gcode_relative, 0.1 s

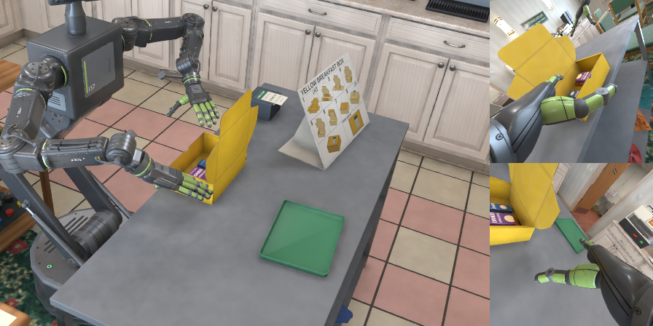R 575 -331 977, 8 7 -99, 82 56 11, 96, tips 72 12 112, 26 143 97, 4 153 102, -17 145 98, -39 126 82. L 399 131 918, 22 -21 -95, -72 63 -31, 96, tips 106 -28 79, 27 -143 97, 4 -153 102, -17 -145 97, -38 -123 85. Base. Camera 1173 -1337 1946, -30 76 -58, 90 42 8

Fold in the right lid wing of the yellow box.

T1 G91 G1 X1.0 Y-1.0 Z-5.5 A0.5 B-0.2 C3.9 S96.0
T1 M100 (thumb) 2.5 -2.8 0.2
T1 M100 (little) 0.9 -1.2 1.5
T2 G91 G1 X-2.4 Y-20.6 Z-9.3 A-1.6 B-2.0 C0.4 S96.0
T2 M100 (thumb) 1.3 -1.9 -4.1
